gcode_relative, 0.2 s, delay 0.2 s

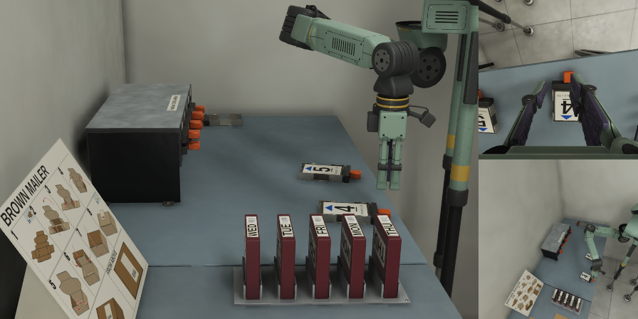R 278 478 83, -1 -1 -100, -12 99 -1, 39. Base. Camera 264 1783 549, 23 -92 -32, -97 -24 0

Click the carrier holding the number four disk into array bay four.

G91 G1 X-1.2 Y2.7 Z-9.3 A0.0 B-0.3 C-0.6 S38.9
